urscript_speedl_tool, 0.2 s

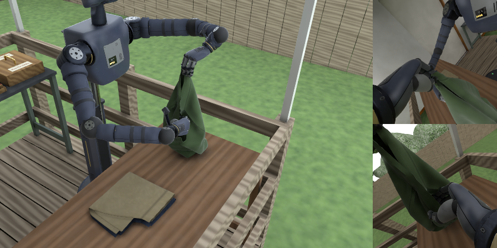R -32 946 1331, -30 40 86, 95 0 33, 30, tips 15 24 124, 21 70 125, 4 69 125, -12 70 122, -28 72 109. L 16 730 1396, -26 95 -16, 81 31 50, 0, tips 17 -56 118, 24 -60 126, 4 -55 124, -13 -51 121, -28 -53 110. Base. Camera 1224, 1 59 81, 100 -2 0

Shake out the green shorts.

speedl(in_tool([0.039, 0.006, 0.012, 0.00, 0.00, 0.00]), a=5) # right
rq_move(174) # right
set_thumb([0.000, 0.000, 0.000]) # right
set_index([0.000, 0.000, 0.000]) # right
set_middle([0.000, 0.000, 0.000]) # right
set_ring([0.000, 0.000, 0.000]) # right
set_little([0.000, 0.000, 0.000]) # right
speedl(in_tool([0.000, 0.000, 0.000, 0.00, 0.00, 0.00]), a=5) # left
rq_move(255) # left
set_thumb([0.000, 0.000, 0.000]) # left
set_index([0.000, 0.000, 0.000]) # left
set_middle([0.000, 0.000, 0.000]) # left
set_ring([0.000, 0.000, 0.000]) # left
set_little([0.000, 0.000, 0.000]) # left
set_base([0.000, 0.000, 0.00])
